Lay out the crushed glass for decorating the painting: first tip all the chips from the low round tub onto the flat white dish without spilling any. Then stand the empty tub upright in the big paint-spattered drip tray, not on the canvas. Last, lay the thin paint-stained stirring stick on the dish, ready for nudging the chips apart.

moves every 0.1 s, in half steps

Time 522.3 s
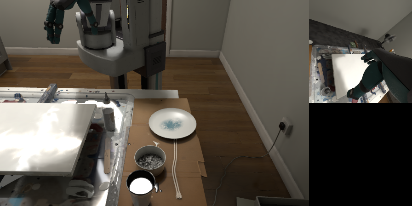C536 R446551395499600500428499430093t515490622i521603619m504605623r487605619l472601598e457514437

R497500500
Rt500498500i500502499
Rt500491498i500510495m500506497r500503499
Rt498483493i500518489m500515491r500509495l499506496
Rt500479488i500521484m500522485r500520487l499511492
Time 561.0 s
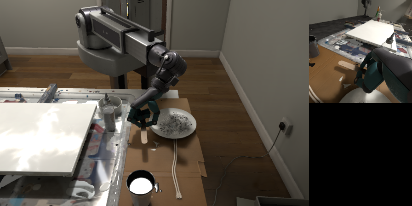C536 R492625388508588452401502487000t518535604i519562605m507533578r492530570l482531562e500582437

R555490547501470499500
R558490544500470497500
R559488540500468497500
R559488537500468497500
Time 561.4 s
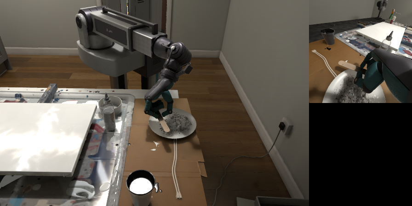C536 R504623396518588455406502467000t518535604i519562605m507533578r492530570l482531562e504580450

R559492540500466497500
R559500543500466497500
R553510543500468497500
R544518541501470499500t499503498l501500501
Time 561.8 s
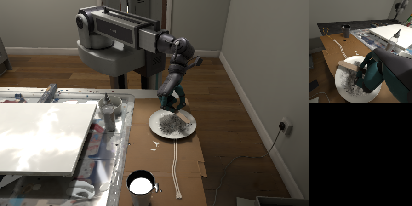C536 R519624407530587462418503442000t518535604i519562605m507533578r492530570l482531562e506580461

R528518534501478499500i500497499
R514514523500486497500
R504506510
R500500503501498499500
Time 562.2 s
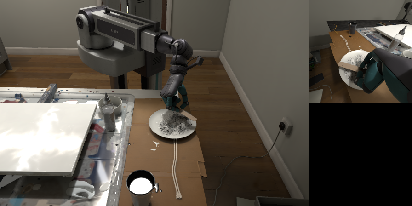C536 R523627411534587465424504435000t517535604i518562605m507533578r492530570l482531562e506583466

hold
hold
R499508499
R500516497
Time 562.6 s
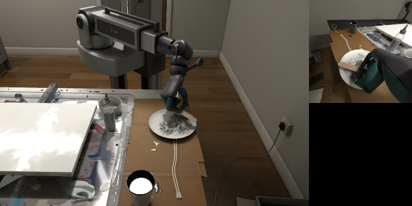C536 R523628411535587466424505435000t517535604i518562605m507533578r492530570l482531562e506583466

R500520497
R501522499
R500518500
R499510499t501502499i501498499r500500499
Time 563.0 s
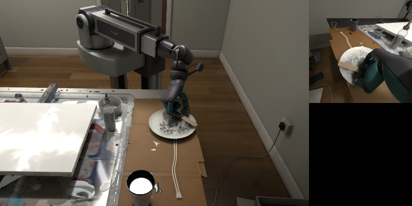C536 R523632411535587466424505435000t517535604i518562605m507533578r492530570l482531562e507587466

Rt500501500i500499500r500500499
Rt500499500i500501500r499500500l500500499
Rr499500500l500500499
Rt500498500i500502500r500500499l500500501
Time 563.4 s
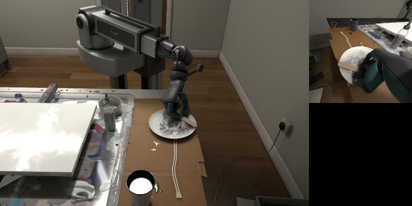C536 R523633410535587466424505435000t517535604i518563605m507533578r491530570l482531562e507587465

Rt500495500i499504500m500501503r500501503l501500504
Rt500494501i499504500m500501505l500501506
Rm500501505r500501503l500501506
Rt500498500m500501505r500501503l500501505
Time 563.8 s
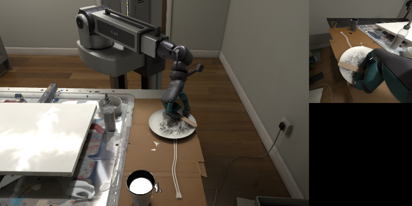C536 R523633410535587466424505435007t517529604i518567605m507534583r491531575l481531568e507587465

Rr500501503
Rm500501503
Rm500501502r500500501l501501502
Rm499502501
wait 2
R497492500
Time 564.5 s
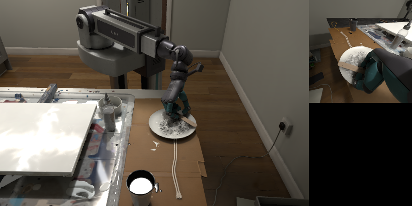C536 R523633410535587466424505435008t517529604i518567605m506536586r491532578l482532570e507587465

R497484500t500498500i500501500m500500501
R497474500t500494501i500505500
R497460500t499492502i499508500
R496442499t499491502i499510500
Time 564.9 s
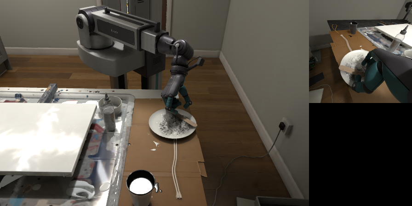C536 R523626410535587466424505435018t517522605i517574605m506536587r491532578l482532570e506583466

R493424496t498492502i498508501
R492418497t499495501
R492420497
R493434496
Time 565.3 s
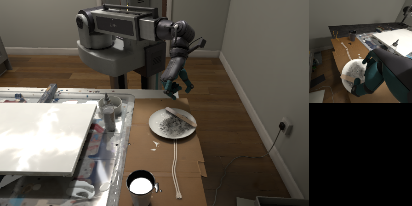C536 R522608410535587466424505435027t516516607i516580606m506536587r491532578l482532570e505569465

R496454496
R497476497
R497492500
hold
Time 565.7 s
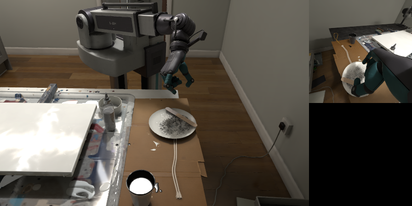C536 R522604409535587466424505435027t516516607i516580606m506536587r491532578l482532570e505564464

hold
hold
hold
hold
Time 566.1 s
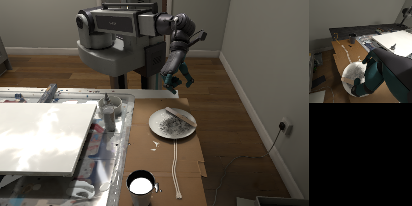C536 R522604409535587466424505435027t516516607i516580606m506536587r491532578l482532570e505564465

hold
hold
hold
hold
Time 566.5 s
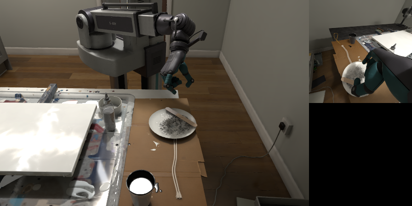C536 R522604409535587466424505435027t516516607i516580606m506536587r491532578l482532570e505564465

done
